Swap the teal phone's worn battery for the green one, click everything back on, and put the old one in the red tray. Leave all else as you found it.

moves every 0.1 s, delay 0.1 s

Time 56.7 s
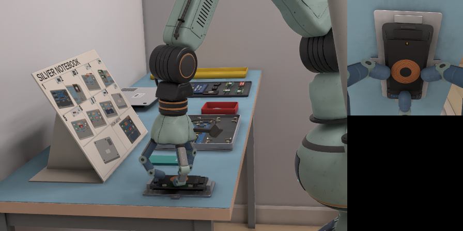C514 R493605521494600501438497422041t500469632i525518631m479512630e539475557

R499498500t500494506i504503506m496502501
R500496500t500496505
R500494500t500500501i502500502m494504507
R500490500t500501499i502498501m494504507
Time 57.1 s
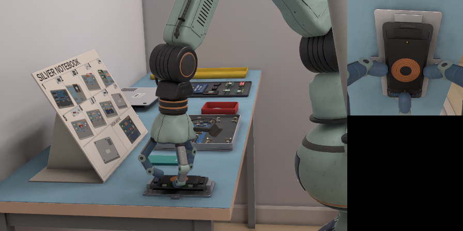C514 R493604521493600501438497422049t500464636i528521636m476513630e539474557

R500485503t500499501i504499503m492505508
R500482514500500501500t500492510i508502509m491505511
R499481527500501502500t500493509
R498486541501501503500t500495506m496503505
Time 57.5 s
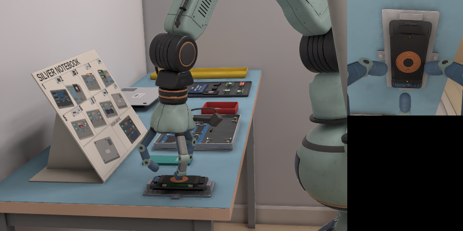C514 R493598524492600501438496422060t500463639i533520641m467519640e543471560

R497491550501502505500
R497496554501502506500
R498498553501502506500
R498499550502502505500t500499500m499500500
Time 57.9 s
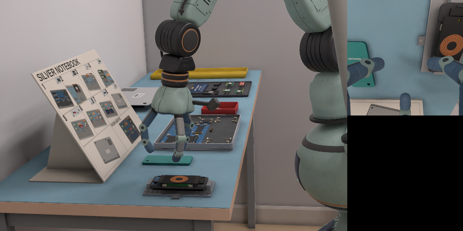C514 R492593544486599502436492423069t500458645i537522646m463522645e549465571

R498499545502502504500
R498500536
R498500527501501501500
R499500514
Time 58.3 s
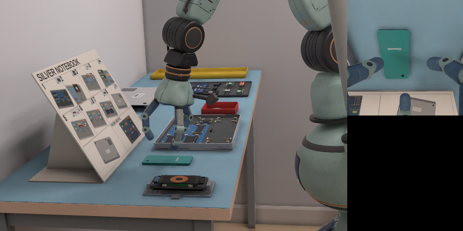C514 R491593563480598504435490424070t500457645i537522646m463521645e553463579

hold
hold
hold
R496505501
